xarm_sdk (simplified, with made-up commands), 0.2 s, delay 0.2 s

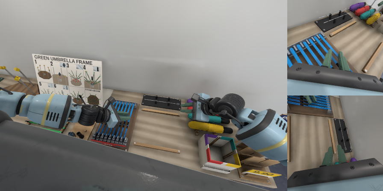R 498 -85 141, 34 58 -74, 88 7 46, 16. L 430 194 62, 52 -56 -65, -72 -69 1, 21. Base. Head 14 49. Camera 115 19 639, 63 16 -76, 25 -97 0
right.set_servo_cartesian([498.0, -85.1, 141.2, 148.2, -29.1, 111.5])
right.set_gripper_position(125)
left.set_servo_cartesian([430.5, 194.2, 61.6, 179.0, -49.6, -45.7])
left.set_gripper_position(160)
base.move(0.0, 0.0, 0.0)
head.move(14.3, 49.3)

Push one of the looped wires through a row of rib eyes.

right.set_servo_cartesian([568.6, -80.5, 87.2, 147.8, -28.7, 111.0])
left.set_servo_cartesian([429.9, 194.7, 50.7, 178.7, -49.9, -44.9])
head.move(14.3, 49.2)
